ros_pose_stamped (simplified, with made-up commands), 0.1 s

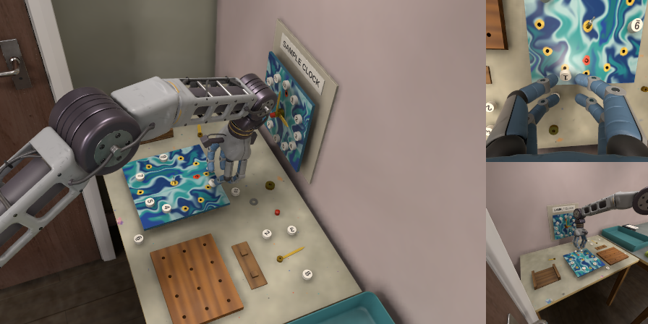R 938 276 876, -23 8 -97, -3 100 9, 25, tips 19 -21 147, 18 20 146, -18 21 146, -18 -21 146. Base. Camera 630 -412 1723, 32 60 -73, 91 -40 7
pose: {position: {x: 0.9380, y: 0.2759, z: 0.8761}, orientation: {x: 0.018, y: -0.992, z: -0.042, w: 0.115}}
gripper: {position: 0.0252}
thumb: {thumb_x: 0.0185, thumb_y: -0.0207, thumb_z: 0.1468}
index: {index_x: 0.0184, index_y: 0.0205, index_z: 0.1464}
middle: {middle_x: -0.0184, middle_y: 0.0210, middle_z: 0.1464}
ring: {ring_x: -0.0184, ring_y: -0.0211, ring_z: 0.1463}
base: {forward: 0.0000, left: 0.0000, turn_left: 0.000}

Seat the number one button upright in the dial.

pose: {position: {x: 0.9380, y: 0.2759, z: 0.8731}, orientation: {x: 0.018, y: -0.992, z: -0.042, w: 0.114}}
index: {index_x: 0.0184, index_y: 0.0206, index_z: 0.1464}
middle: {middle_x: -0.0184, middle_y: 0.0211, middle_z: 0.1463}
ring: {ring_x: -0.0184, ring_y: -0.0212, ring_z: 0.1462}
